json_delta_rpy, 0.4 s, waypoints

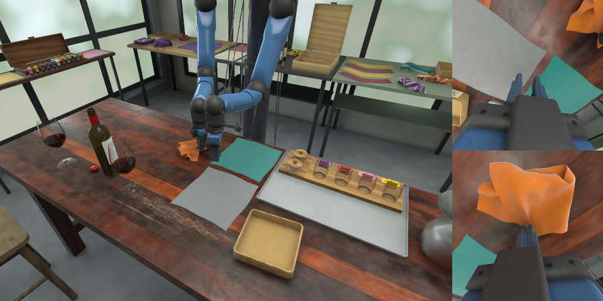R 474 46 15, -2 -6 -100, -37 -93 6, 3. L 578 229 101, 0 0 -100, -88 -47 0, 24. Base. Camera 1207 756 724, -64 -49 -59, -60 80 -1

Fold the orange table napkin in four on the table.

{"right": {"position": {"x": -0.3, "y": -1.9, "z": 0.2}, "rotation": {"roll": -0.6, "pitch": 0.4, "yaw": 0.0}}, "left": {"position": {"x": 0.4, "y": -0.2, "z": -0.1}}}
